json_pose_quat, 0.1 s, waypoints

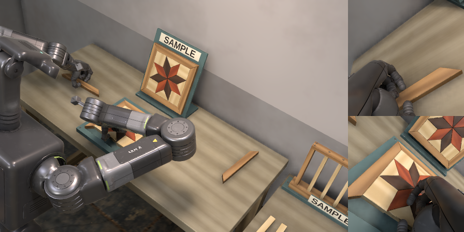R 417 -29 24, 0 0 -100, 100 5 0, 17, tips 17 24 107, 17 68 108, 6 44 63, -10 43 56, -22 42 51. L 548 282 7, 0 -3 -100, -100 -8 0, 10, tips 17 -29 106, 17 -65 108, 7 -43 74, -10 -40 66, -21 -39 60. Base. Camera -311 -770 1074, 62 41 -67, 63 -77 10
{"right": {"position": [0.417, -0.029, 0.024], "rotation": [0.001, 0.688, 0.725, -0.001], "gripper": 0.017, "thumb": [0.017, 0.024, 0.107], "index": [0.017, 0.068, 0.108], "middle": [0.006, 0.044, 0.063], "ring": [-0.010, 0.043, 0.056], "little": [-0.022, 0.042, 0.051]}, "left": {"position": [0.548, 0.282, 0.007], "rotation": [0.012, 0.734, -0.678, 0.012], "gripper": 0.010, "thumb": [0.017, -0.029, 0.106], "index": [0.017, -0.065, 0.108], "middle": [0.007, -0.043, 0.074], "ring": [-0.010, -0.040, 0.066], "little": [-0.021, -0.039, 0.060]}, "base": [0.000, 0.000, 0.000]}

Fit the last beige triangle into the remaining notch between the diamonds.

{"right": {"position": [0.417, -0.029, 0.027], "gripper": 0.020, "thumb": [0.017, 0.022, 0.107], "index": [0.017, 0.070, 0.108], "middle": [0.006, 0.045, 0.063], "ring": [-0.010, 0.044, 0.056]}, "left": {"position": [0.548, 0.283, 0.007], "gripper": 0.014, "thumb": [0.017, -0.025, 0.106], "index": [0.017, -0.064, 0.108], "ring": [-0.010, -0.040, 0.065], "little": [-0.021, -0.040, 0.060]}}
